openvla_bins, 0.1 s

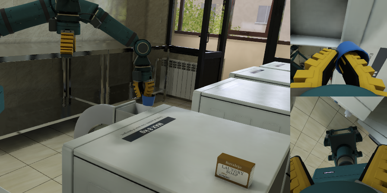R -238 -130 908, -7 96 27, 16 27 -95, 87. L -4 -6 1217, 4 98 19, 83 7 -56, 1. Camera 1252, 7 -96 -26

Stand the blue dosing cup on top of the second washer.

124 130 110 128 128 128 254 130 134 109 128 128 128 0
